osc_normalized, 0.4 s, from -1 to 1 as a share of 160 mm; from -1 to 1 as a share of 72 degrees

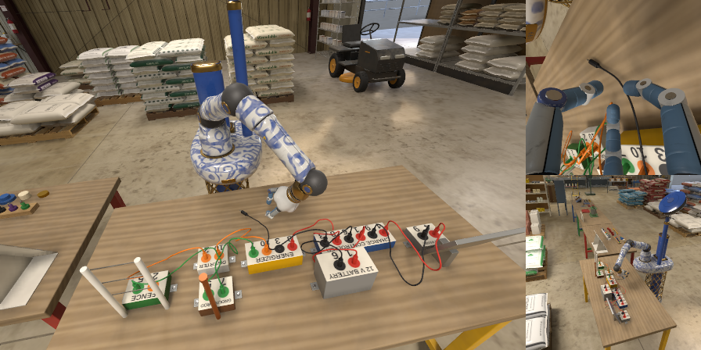R 422 192 104, -48 -41 -77, 74 28 -61, 29, tips 0 -22 146, 19 11 146, -19 11 146. Base. Camera 1035 107 714, -80 8 -60, 14 99 -6

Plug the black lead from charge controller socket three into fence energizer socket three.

[-0.346, -0.397, -0.165, -0.005, 0.194, 0.115, 0.59, 0.000, 0.000, 0.000, 0.000, 0.000, 0.000, 0.000, 0.000, 0.000, 0.000, 0.000, 0.000]
